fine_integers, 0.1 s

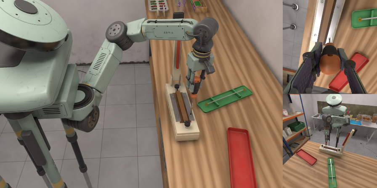R 683 96 233, -2 0 -100, 96 29 -2, 31. Base. Camera 443 -657 889, 2 73 -68, 100 -4 -1
68302,9627,23282,-18661,-25099,149,3080,0,0,0

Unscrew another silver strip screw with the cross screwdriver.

68365,9668,23382,-18800,-25172,-22,2166,7,23,2
